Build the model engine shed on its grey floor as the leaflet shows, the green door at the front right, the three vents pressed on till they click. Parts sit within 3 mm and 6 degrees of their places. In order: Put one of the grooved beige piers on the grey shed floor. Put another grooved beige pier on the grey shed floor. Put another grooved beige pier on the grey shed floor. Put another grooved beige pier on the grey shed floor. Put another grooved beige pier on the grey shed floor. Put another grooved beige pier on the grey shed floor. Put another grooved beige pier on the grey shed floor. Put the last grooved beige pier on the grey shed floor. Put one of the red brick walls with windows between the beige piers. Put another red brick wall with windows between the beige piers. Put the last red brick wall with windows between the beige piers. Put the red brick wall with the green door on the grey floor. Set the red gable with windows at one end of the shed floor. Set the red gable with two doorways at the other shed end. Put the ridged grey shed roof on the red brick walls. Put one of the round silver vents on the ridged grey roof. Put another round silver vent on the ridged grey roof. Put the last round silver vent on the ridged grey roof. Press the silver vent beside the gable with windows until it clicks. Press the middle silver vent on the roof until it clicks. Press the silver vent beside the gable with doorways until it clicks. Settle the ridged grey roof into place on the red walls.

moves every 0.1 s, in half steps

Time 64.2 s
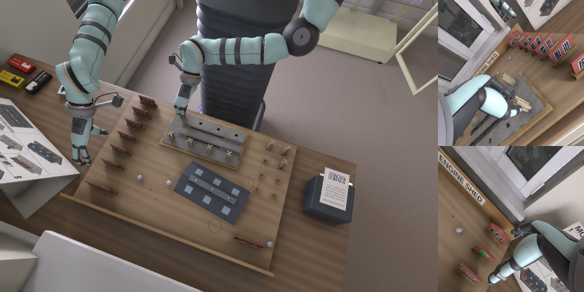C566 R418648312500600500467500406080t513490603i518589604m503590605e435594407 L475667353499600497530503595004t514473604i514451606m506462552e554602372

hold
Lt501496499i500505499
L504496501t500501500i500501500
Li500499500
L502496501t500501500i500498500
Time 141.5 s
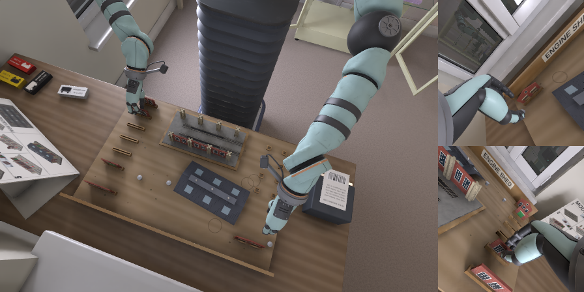C566 R437669357498600494466493406003t513529604i517545606m503545605e412592439 L534648264500600500533500594020t513483604i513438606m506464562e578576345

Rt500504500
R502492501t500501500i500497499m500499500
R502484501t500506498i500494498m501498499
R501478503t501511496i499492497m501497498
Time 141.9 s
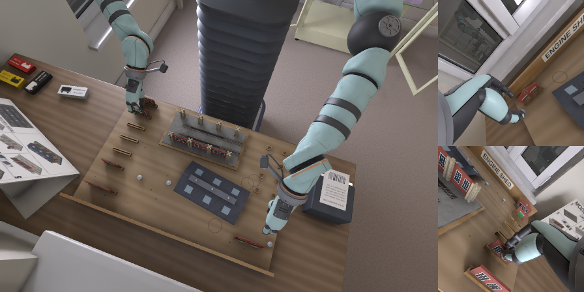C566 R437668357498600494466493406000t513530605i518542606m503543606e411592439 L534648264500600500533500594020t513483604i513438606m506464562e578576345

R501474503t501512495i499492496m501496497
R502482501t501513495i499490496m500495497
Rt501512496m500495498
hold
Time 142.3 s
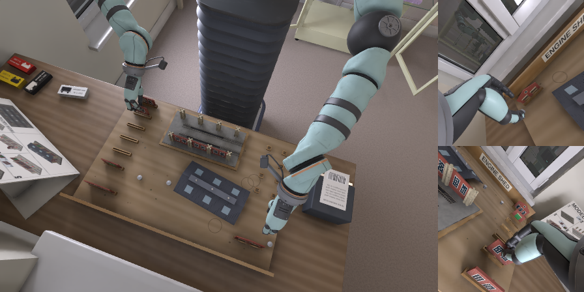C566 R437665357498600494466493406000t513531604i517542605m503543605e410590439 L534648264500600500533500594020t513483604i513438606m506464562e578576345

hold
R501496503
hold
hold
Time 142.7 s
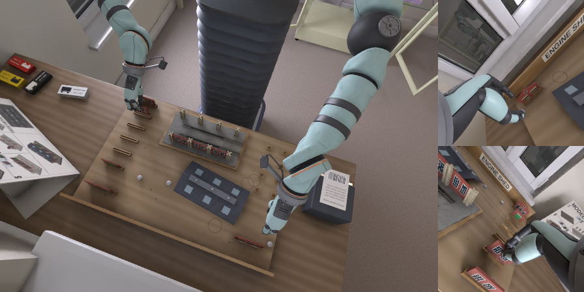C566 R437665357498600494466493406000t513530604i518541605m503542605e410590439 L534648264500600500533500594020t513483604i513438606m506464562e578576345

R504470501e489482494
R511440498498500499500
R534428494499500497500
R557430489
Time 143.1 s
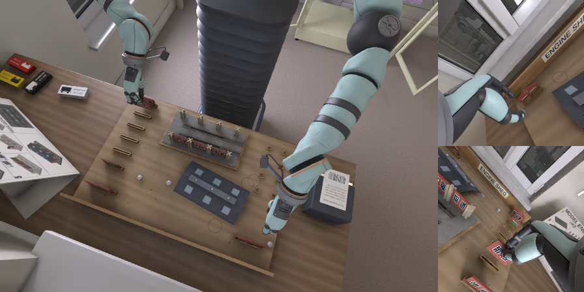C566 R442653356499600493466493406000t513530604i518541605m503542605e408586439 L534648264500600500533500594020t513483604i513438606m506464562e578576345

R581450483499500497500i499492497e520514463
R595476480500500496500e539532453
R602490478e553542449
R604496479499500497500e561544450
